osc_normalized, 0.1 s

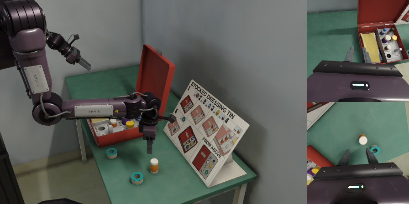R 414 -373 119, 0 0 -100, -69 -73 0, 50. L 464 220 263, 62 -34 -71, -48 -87 0, 24. Base. Camera -151 -1089 868, 54 67 -51, 78 -63 0

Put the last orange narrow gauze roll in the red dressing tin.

[-0.009, -0.054, -0.014, 0.008, 0.004, -0.021, 0.09, 0.000, 0.000, 0.000, 0.000, 0.000, 0.000, 0.57, 0.000, 0.000, 0.000]
